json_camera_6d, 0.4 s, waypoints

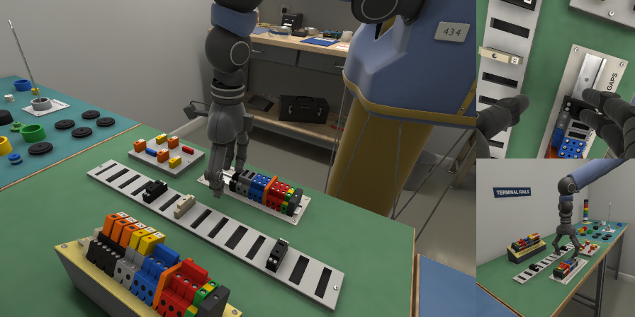R -27 37 580, -4 82 57, 31 -53 79, 68, tips 0 -46 176, 15 45 178, -15 45 176. Camera 418, 5 -83 -56
{"arm": {"position": [-0.027, 0.037, 0.580], "rotation": [-0.950, -0.209, 0.230, 0.308, -0.533, 0.788], "gripper": 0.068, "thumb": [0.000, -0.046, 0.176], "index": [0.015, 0.045, 0.178], "middle": [-0.015, 0.045, 0.176]}}

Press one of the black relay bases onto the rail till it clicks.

{"arm": {"position": [-0.027, 0.050, 0.587], "rotation": [-0.953, -0.209, 0.219, 0.298, -0.522, 0.799], "gripper": 0.068, "thumb": [0.000, -0.046, 0.176], "index": [0.015, 0.044, 0.178], "middle": [-0.015, 0.044, 0.179]}}
